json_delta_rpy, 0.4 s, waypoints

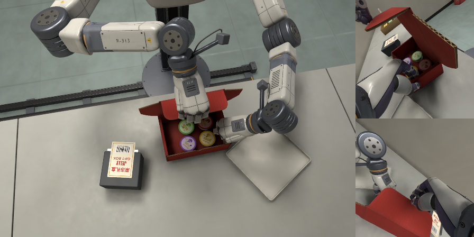R 613 -39 237, 4 7 -100, 99 9 5, 0, tips 15 45 123, 21 55 125, 3 50 126, -12 46 121, -27 49 109. L 620 65 62, -14 1 -99, 8 100 0, 4, tips 16 -37 124, 25 -57 126, 6 -55 125, -10 -43 56, -22 -42 51. Base. Camera 873 -140 883, -36 6 -93, 18 98 -1

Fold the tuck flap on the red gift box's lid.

{"right": {"position": {"x": -6.5, "y": -0.4, "z": -44.8}, "rotation": {"roll": 0.0, "pitch": 0.0, "yaw": -0.1}, "thumb": {"thumb_x": 1.0, "thumb_y": 7.0, "thumb_z": -3.0}, "index": {"index_x": 0.0, "index_y": -6.0, "index_z": -2.0}, "middle": {"middle_x": 1.1, "middle_y": -1.5, "middle_z": -2.2}, "ring": {"ring_x": 0.1, "ring_y": 3.8, "ring_z": -0.1}, "little": {"little_x": 0.0, "little_y": 4.0, "little_z": 0.0}}, "left": {"position": {"x": -0.1, "y": 0.1, "z": 0.9}, "rotation": {"roll": 0.0, "pitch": 0.0, "yaw": -0.1}, "grip": 0.00, "thumb": {"thumb_x": -2.0, "thumb_y": -19.0, "thumb_z": -7.0}, "index": {"index_x": -3.0, "index_y": 12.0, "index_z": -4.0}, "middle": {"middle_x": 0.0, "middle_y": 6.0, "middle_z": -3.0}, "ring": {"ring_x": -0.4, "ring_y": 0.5, "ring_z": -0.2}, "little": {"little_x": 0.7, "little_y": 0.8, "little_z": 0.7}}}
